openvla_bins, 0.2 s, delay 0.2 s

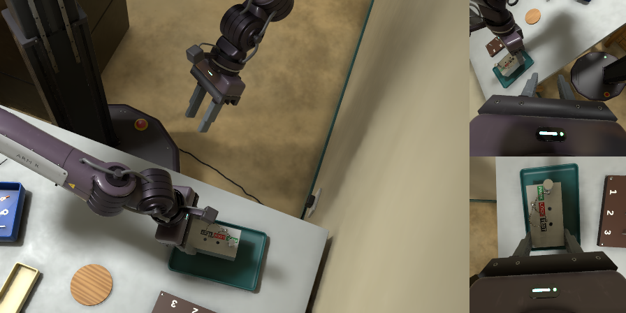R -84 162 1070, 28 48 83, -22 87 -43, 60. L -75 -76 1040, -43 77 47, -54 -63 55, 40. Base. Camera 1898, 10 -43 -90

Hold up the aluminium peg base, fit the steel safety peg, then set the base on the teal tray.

127 129 131 128 128 128 116 128 128 128 128 128 128 92 128 128 128
